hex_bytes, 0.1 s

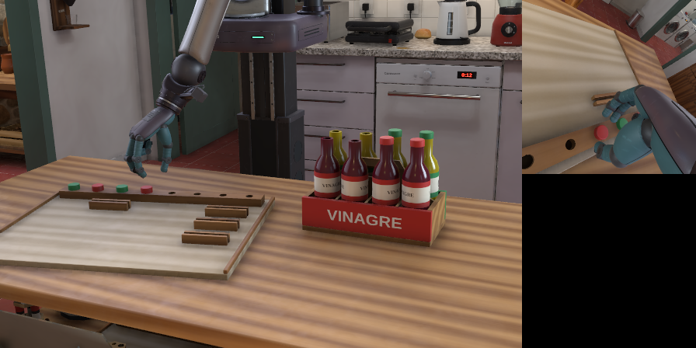R -258 449 1557, 1 100 1, -85 1 -53, 38, tips 15 20 124, 24 74 125, 6 73 125, -10 40 66, -21 39 59. Base. Camera 535, -1 29 96, 100 3 0

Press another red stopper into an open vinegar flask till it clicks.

7F180B84D80E7FC80A9A7800800800800800800800800800800800800800800800800800800
